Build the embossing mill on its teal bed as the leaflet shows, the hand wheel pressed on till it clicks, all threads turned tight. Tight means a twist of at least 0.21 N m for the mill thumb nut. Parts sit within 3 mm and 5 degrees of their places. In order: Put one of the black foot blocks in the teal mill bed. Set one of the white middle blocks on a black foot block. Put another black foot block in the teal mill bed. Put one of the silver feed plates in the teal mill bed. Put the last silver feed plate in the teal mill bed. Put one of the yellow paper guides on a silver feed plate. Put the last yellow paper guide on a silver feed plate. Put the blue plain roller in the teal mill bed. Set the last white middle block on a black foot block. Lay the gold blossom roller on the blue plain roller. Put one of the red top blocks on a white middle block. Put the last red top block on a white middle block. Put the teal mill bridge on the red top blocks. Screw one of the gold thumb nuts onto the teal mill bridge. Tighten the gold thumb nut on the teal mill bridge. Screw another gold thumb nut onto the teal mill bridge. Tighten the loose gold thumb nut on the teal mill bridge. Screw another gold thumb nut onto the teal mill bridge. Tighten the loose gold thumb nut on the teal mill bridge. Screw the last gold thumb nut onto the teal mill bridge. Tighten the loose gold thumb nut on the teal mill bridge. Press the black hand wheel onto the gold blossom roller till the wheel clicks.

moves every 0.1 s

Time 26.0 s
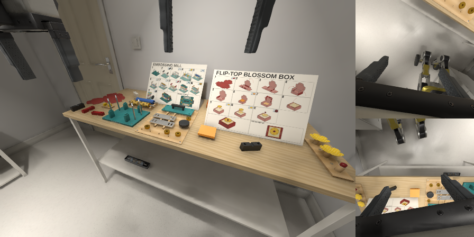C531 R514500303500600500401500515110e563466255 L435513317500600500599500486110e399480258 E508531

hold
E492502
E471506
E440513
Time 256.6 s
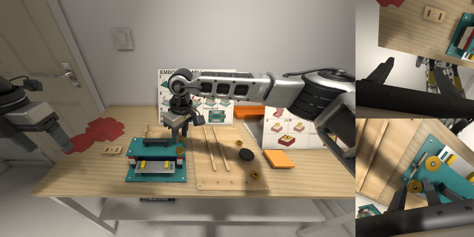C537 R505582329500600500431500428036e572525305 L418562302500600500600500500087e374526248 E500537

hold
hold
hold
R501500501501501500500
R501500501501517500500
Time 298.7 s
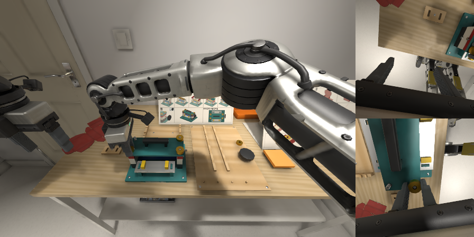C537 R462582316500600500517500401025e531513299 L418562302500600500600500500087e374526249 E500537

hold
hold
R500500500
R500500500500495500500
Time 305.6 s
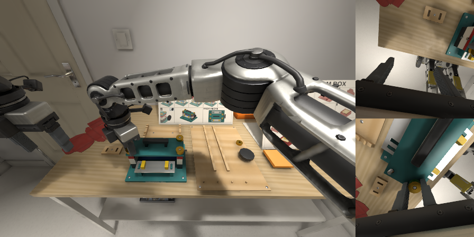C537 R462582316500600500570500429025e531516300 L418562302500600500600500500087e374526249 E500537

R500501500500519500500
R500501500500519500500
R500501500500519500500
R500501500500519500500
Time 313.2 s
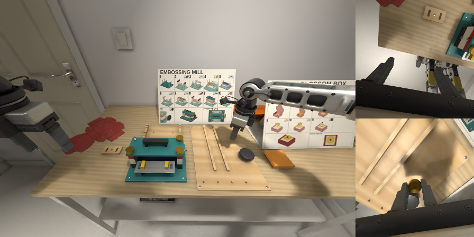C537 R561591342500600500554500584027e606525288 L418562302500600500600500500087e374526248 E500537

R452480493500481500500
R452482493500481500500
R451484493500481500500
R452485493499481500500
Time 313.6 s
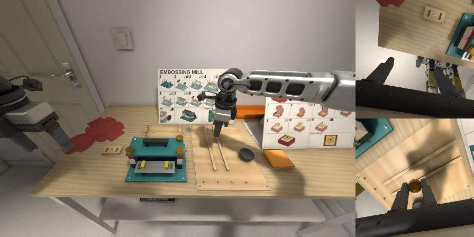C537 R540583339501600500528499596027e596521295 L418562302500600500600500500087e374526249 E500537

R452485494499481501500
R452486494500481501500e466491514
R452487494500481500500
R452487493500481500500
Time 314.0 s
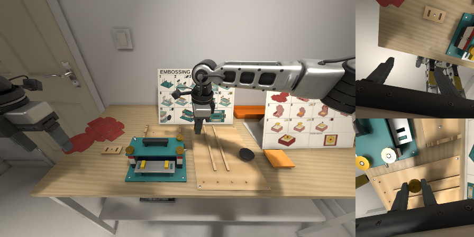C537 R519577337501600500500500600027e581518302 L418561302500600500600500500087e374526249 E500537

R452487493500482500500
R452488494501482500500
R452489494500481501500
R452490493500481501500
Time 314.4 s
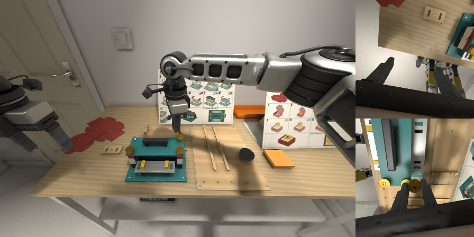C537 R498572334500600500472500596027e564516305 L418561302500600500600500500087e374526249 E500537

R452490493500481500500
R452490493501481500500
R453491494500482500500
R456493494500483501500
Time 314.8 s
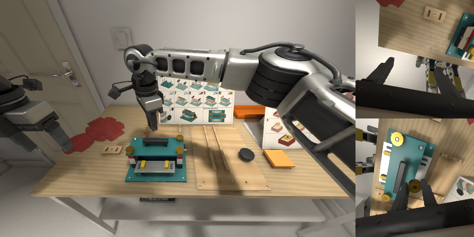C537 R477568331501600500447501585027e544515304 L418561302500600500600500500087e374526249 E500537

R461495494500485501500
R467497496501487500500
R477502497501491500500
R486508498500495500500
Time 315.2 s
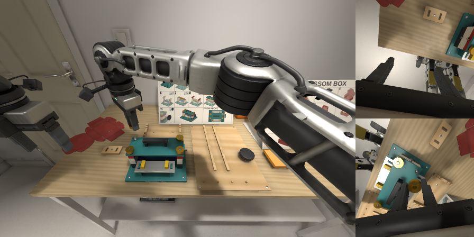C537 R463567329501600500431500573027e529516299 L418561302500600500600500500087e374526249 E500537

R494508500500498501500
R498505500
hold
R501501500
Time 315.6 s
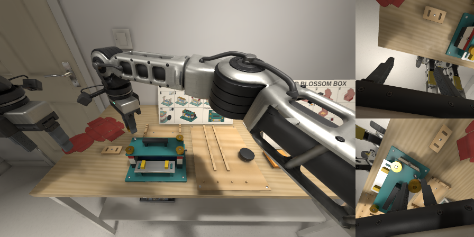C537 R462569329500600500430500571027e527518299 L418561302500600500600500500087e374526249 E500537

R500501500
hold
R500500500
hold
hold
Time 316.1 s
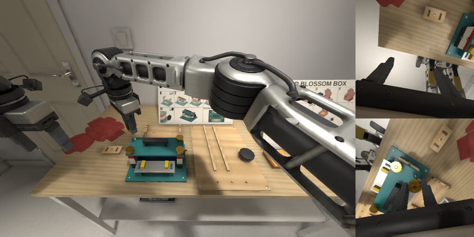C537 R462569329500600500430500571027e527518299 L418561302500600500600500500087e374526249 E500537

R500507501
R500515501
R500518501
R500515501
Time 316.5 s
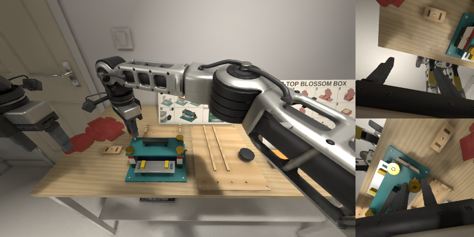C537 R462575330500600500430500571027e527521300 L418561302500600500600500500087e374526249 E500537

R500510501
R500505500
hold
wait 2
R500500500
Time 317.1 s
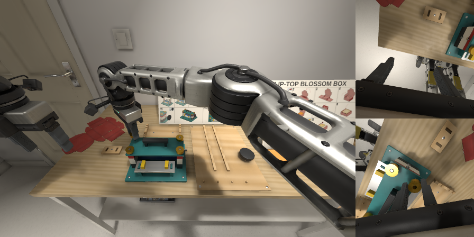C537 R462577330500600500430500571027e528522300 L418561302500600500600500500087e374526249 E500537

R500502500
R500503501
R500504501
R500505500
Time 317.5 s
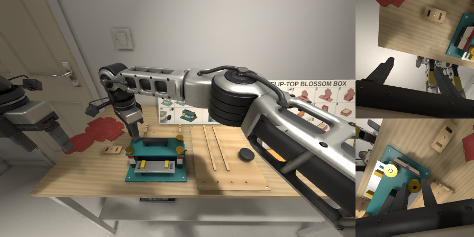C537 R462579330500600500430500571027e528523300 L418561302500600500600500500087e374526249 E500537

R500505499
R500505500
R500505500
R500504500
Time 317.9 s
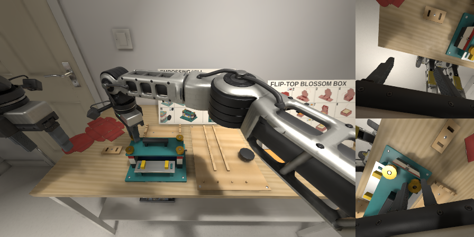C537 R462581330500600500430500571027e528524300 L418561302500600500600500500087e374526249 E500537

hold
hold
R500501500500522500500
R500502500500544500500
R500502500500553500500
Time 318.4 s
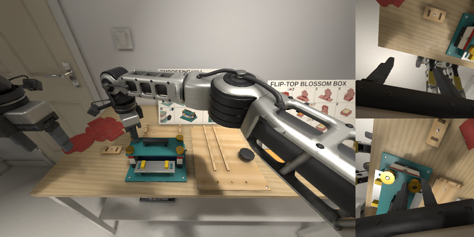C537 R462581330500600500455500590027e528524300 L418561302500600500600500500087e374526249 E500537

R500502500500553500500
R500502500500554500500
R500502500500554500500
R500502500500554500500
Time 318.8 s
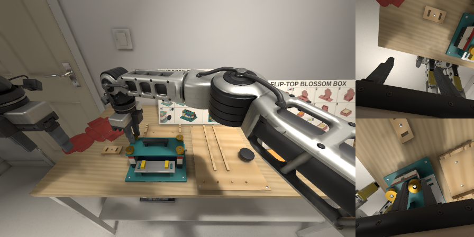C537 R462581330500600500532500595027e527523300 L418561302500600500600500500087e374526249 E500537

R500502501500554500500
R500502501500554500500
R500502501500554500500e499496499
R500502501500554500500
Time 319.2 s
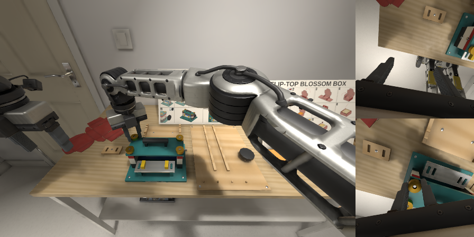C537 R462581330500600500590500543027e527522300 L418561302500600500600500500087e374526249 E500537

R500502501500554500500
R500502501500554500500
R500502501500555500500
R500502501500555500500
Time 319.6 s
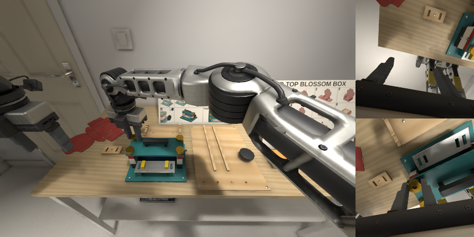C537 R462581330500600500594500466027e527520299 L418562302500600500600500500087e374526249 E500537

R500502501500554500500
R500502500500554500500
R500502500500554500500
R500502500500554501500
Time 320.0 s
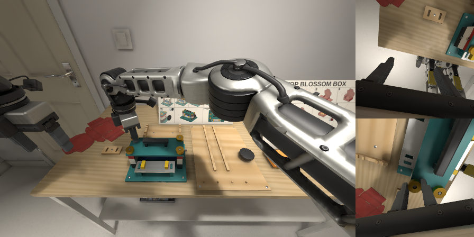C537 R462581330500600500541500409027e526519299 L418562302500600500600500500087e374526249 E500537

R500502500500550500500
R500502500500532500500
R500502500500512500500
hold
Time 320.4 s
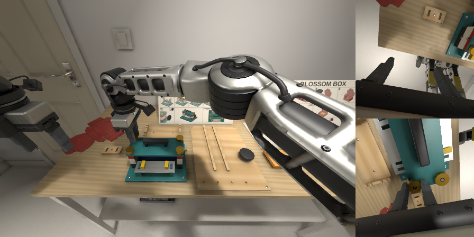C537 R462581330500600500495500400027e526518299 L418562302500600500600500500087e374526249 E500537

hold
R500500500
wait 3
R500500500500500500510
R500500500500500500509
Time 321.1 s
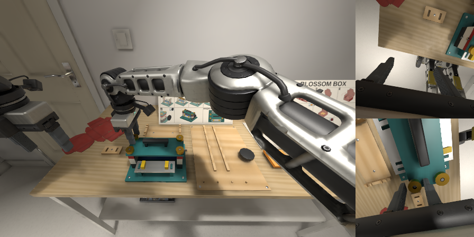C537 R462581330500600500494500400037e526518299 L418562302500600500600500500087e374526248 E500537

hold
hold
R500500500500492500500
R500501500500472500500
R501502501500455500500
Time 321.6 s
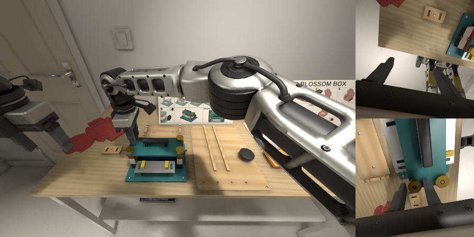C537 R462581330500600500513500401036e526518299 L418562302500600500600500500087e374526249 E500537

R501501501500449500500
R500500500500448500500
R500500500500447500500
R500500500500447500500
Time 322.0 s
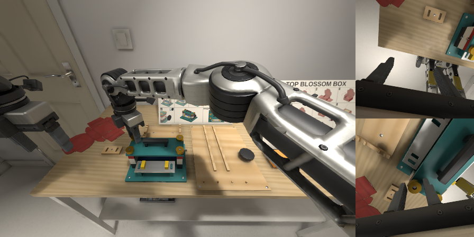C537 R462582330500600500578500438036e527520299 L418562302500600500600500500087e374526249 E500537

R500500500500447500500
R500500500500447500500
R500500500500447500500
R500500500500447500500
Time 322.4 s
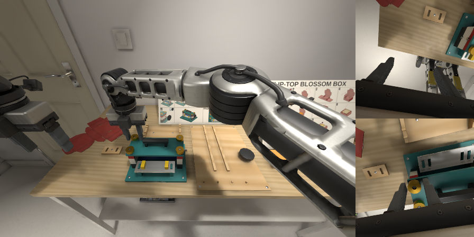C537 R462582330500600500599500512036e527522300 L418562302500600500600500500087e374526248 E500537

R500500500500447500500
R500500500500448500500
R500500500500448500500
R500500500500447500500
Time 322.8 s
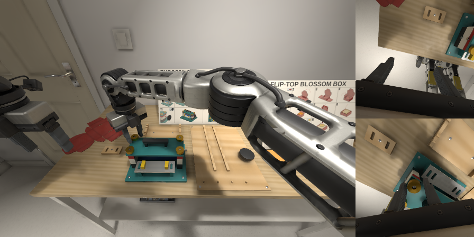C537 R462582330500600500562500578036e527523300 L418562302500600500600500500087e374526248 E500537

R499500500500447500500
R499500500500447500500
R500500500500447500500
R500500500500447500500
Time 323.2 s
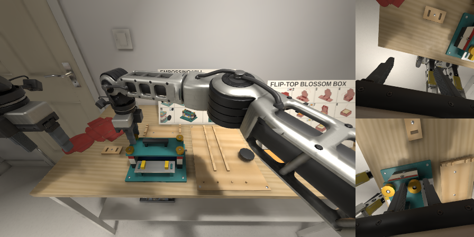C537 R462582330501600500488500599036e527524300 L418562302500600500600500500087e374526249 E500537

R500499500500447500500
R500499500500447500500
R500500500500448500500
R500501500500448500500
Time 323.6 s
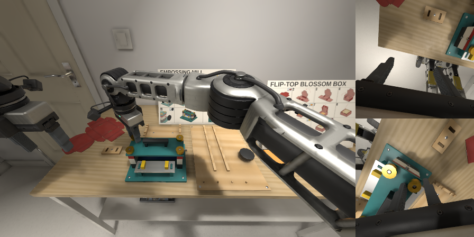C537 R462581330500600500422500562036e527525300 L418562302500600500600500500087e374526249 E500537

R500500500500447500500
R500500500500447500500
R500500500500447500500
R500500500500455500500
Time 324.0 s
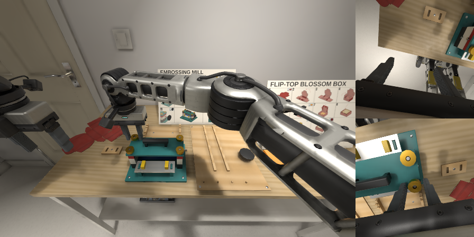C537 R462581330500600500401500489036e528525300 L418562302500600500600500500087e374526248 E500537

R500500500500475500500
hold
hold
R500500500500501499464
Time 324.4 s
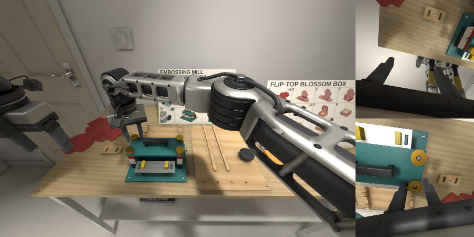C537 R462581330500600500406500467036e528526300 L418562302500600500600500500087e374526248 E500537

hold
R500500500500500500500
hold
R500500500500501500500
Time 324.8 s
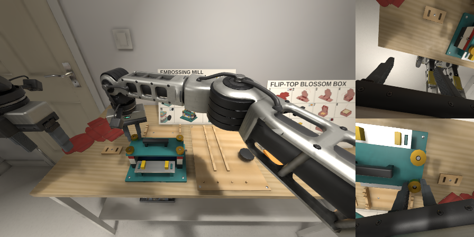C537 R462581330500600500405500467025e528526300 L418562302500600500600500500087e374526249 E500537

R500500500500518500500
R500500500500539500500
R500500500500550500500
R500500500500552500500
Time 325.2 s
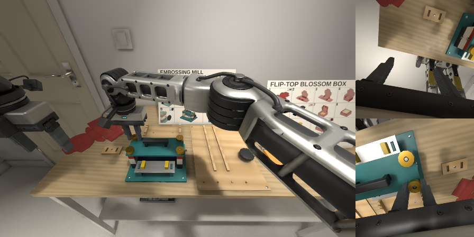C537 R462581330500600500401500514025e527525300 L418562302500600500600500500087e374526249 E500537

R500500500500553500500
R500500500500553500500
R500500500500553500500
R500500500500553500500
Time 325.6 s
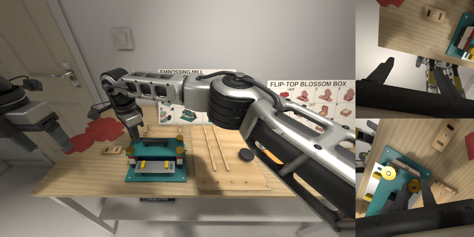C537 R462582330500600500440500580025e527525300 L418562302500600500600500500087e374526249 E500537

R500500500500553500500
R500500500500553500500
R500500501500553500500
R500500501500553500500
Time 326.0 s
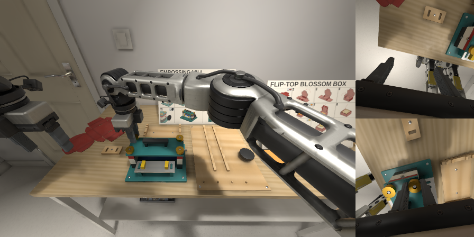C537 R462582330500600500514500599025e527524300 L418562302500600500600500500087e374526249 E500537

R500500501500553500500
R500500501500553500500
R500500501500553500500
R500500501500553500500
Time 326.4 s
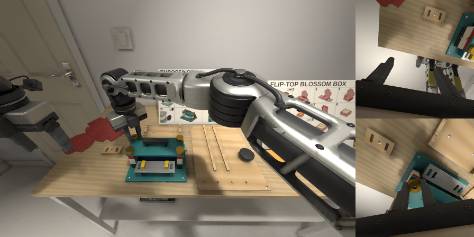C537 R462582330500600500580500560025e527523300 L418562302500600500600500500087e374526249 E500537

R500500501500553500500
R500500501500553500500
R500500501500553500500e498494499
R500500501500553500500
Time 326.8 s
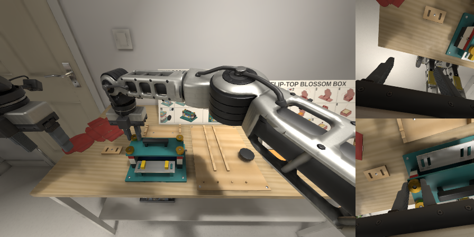C537 R462582330500600500599500486025e527522300 L418562302500600500600500500087e374526249 E500537

R500500501500553500500
R500500501500553500500
R501500501500553500500
R501500501500553500500
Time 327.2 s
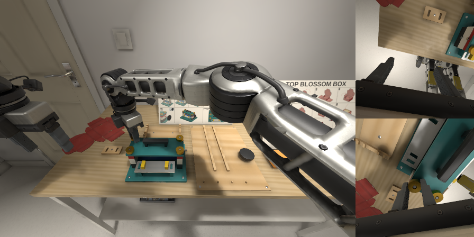C537 R462582330500600500560500420025e527520299 L418562302500600500600500500087e374526249 E500537

R501500501500553500500
R501500501500551500500
R501500501500535500500
R501500501500515500500
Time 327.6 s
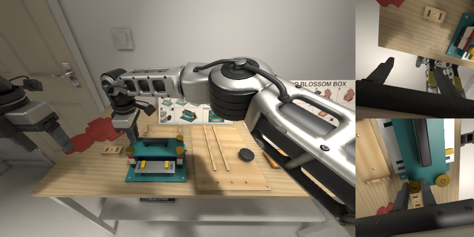C537 R462582330500600500497500400025e527519299 L418562302500600500600500500087e374526249 E500537

hold
hold
R501500501500499500511
hold
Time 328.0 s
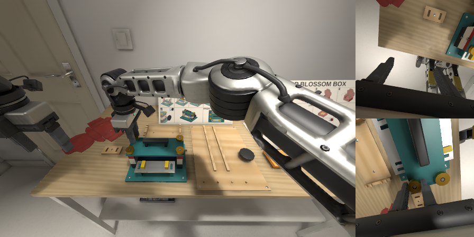C537 R462582330500600500493500400036e527518299 L418562302500600500600500500087e374526249 E500537

R500500500499498500500
R500500499499482500500
R500500499500462500500
R500500500500450500500
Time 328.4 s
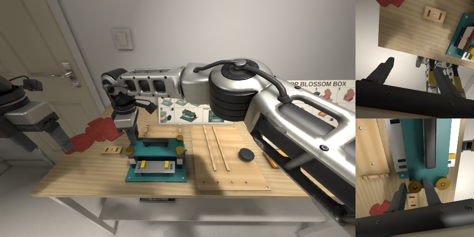C537 R462582330500600500521500402036e527519299 L418562302500600500600500500087e374526248 E500537

R500500500500447500500
R500500500500447500500
R500500501501447500500
R500500500500447500500
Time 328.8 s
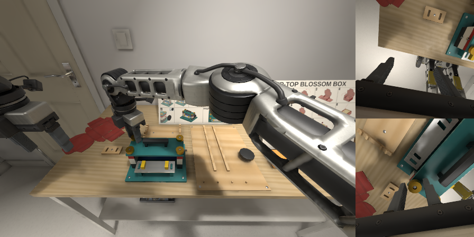C537 R462582330500600500584500446036e527521299 L418562302500600500600500500087e374526248 E500537

R500500500500447500500
R500500500500448500500
R500500500500448500500
R500500500500447500500
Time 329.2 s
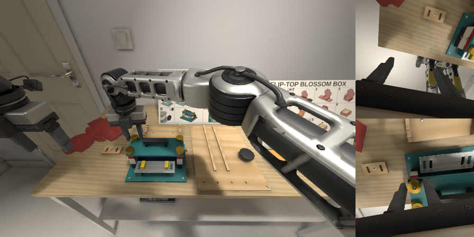C537 R462582330500600500598500521036e527522300 L418562302500600500600500500087e374526248 E500537

R500500500500447500500
R500500500500447500500
R500500500500447500500
R500501500500447500500
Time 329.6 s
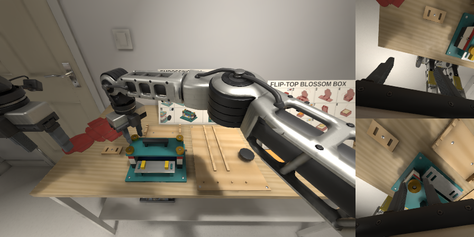C537 R462582330501600500554500584036e527523300 L418562302500600500600500500087e374526248 E500537

R500501500500447500500
R500500500500448501500
R500499500500448501500
R500500500500447500500
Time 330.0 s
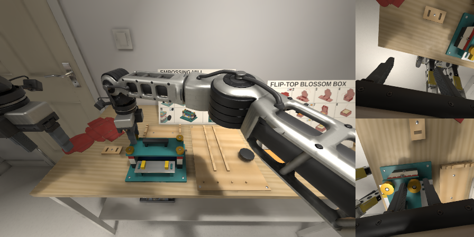C537 R462582330500600500480500598036e528524300 L418562302500600500600500500087e374526248 E500537

R500500500500447499500
R500500500500447500500
R500500500500447500500
R500500500500447500500
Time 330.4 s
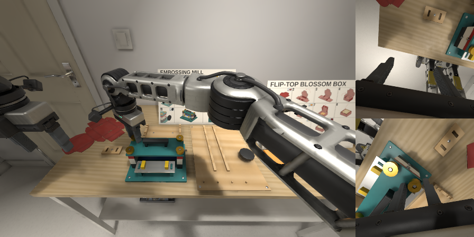C537 R462582330500600500416500554036e528525300 L418562302500600500600500500087e374526248 E500537

R499500499500447500500
R500500500500447500500
R500500500500447500500
R500500500500448500500
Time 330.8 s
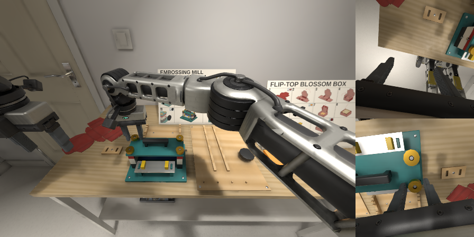C537 R462582330500600500402500479036e528526300 L418562302500600500600500500087e374526248 E500537

R500500500500449500500
R500500500500465500500
R500500500500485500500
hold
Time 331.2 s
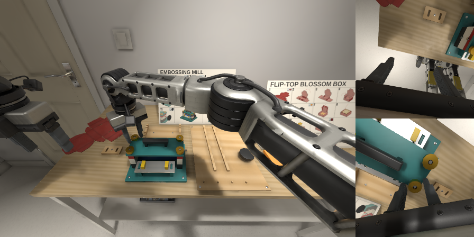C537 R462582330500600500425500434036e528526300 L418562302500600500600500500087e374526248 E500537

hold
R500500500500501500464
hold
hold
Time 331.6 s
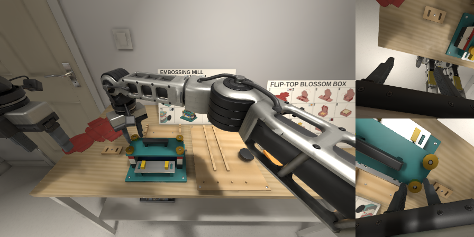C537 R462582330500600500425500434036e528526300 L418562302500600500600500500087e374526248 E500537

hold
hold
hold
R500500501500501500500
R500500501500517500500
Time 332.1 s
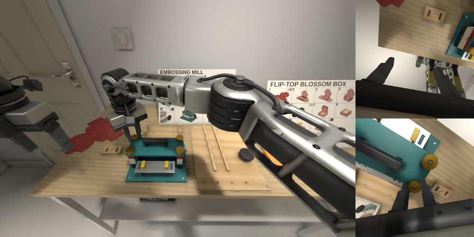C537 R462582330500600500425500434025e528526300 L418562302500600500600500500087e374526249 E500537

R500500501500539500500
R500500501500550499500
R500500501500553499500
R500500501500553500500
